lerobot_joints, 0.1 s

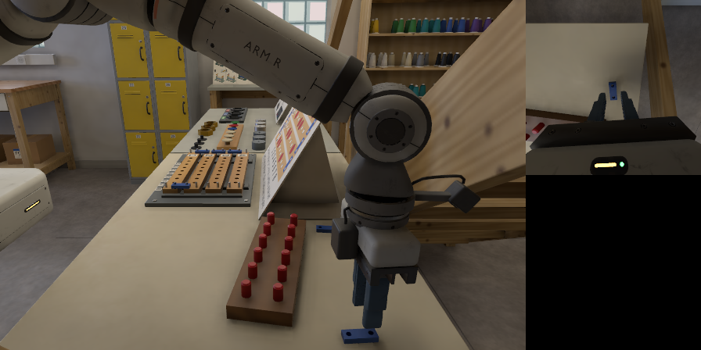R joints 13 61 58 0 61 -19, 752 -165 50, 0 0 -100, 9 -100 0, 27. Torso joints 536. Camera 636 -512 348, -2 94 -35, 100 2 -1
{"j1.pos": 13.4, "j2.pos": 60.8, "j3.pos": 57.9, "j4.pos": 0.2, "j5.pos": 61.1, "j6.pos": -18.6, "grip.pos": 24, "t1.pos": 536.0}

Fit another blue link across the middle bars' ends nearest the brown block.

{"j1.pos": 13.5, "j2.pos": 61.2, "j3.pos": 58.2, "j4.pos": 0.3, "j5.pos": 60.3, "j6.pos": -18.5, "grip.pos": 24, "t1.pos": 536.0}
